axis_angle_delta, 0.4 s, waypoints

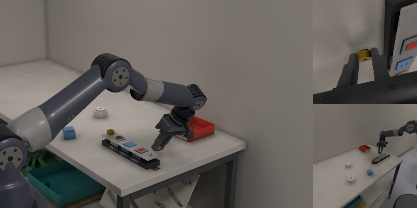R 636 107 32, -30 41 -86, -95 -22 22, 24. Base. Camera -328 -1209 772, 55 76 -34, 82 -58 3

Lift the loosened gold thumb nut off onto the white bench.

position: 0.4 -0.5 -1.0; rotation: 0.89 -0.38 -0.24 20.7; gripper: 0.1
base: 0.0 0.0 0.0
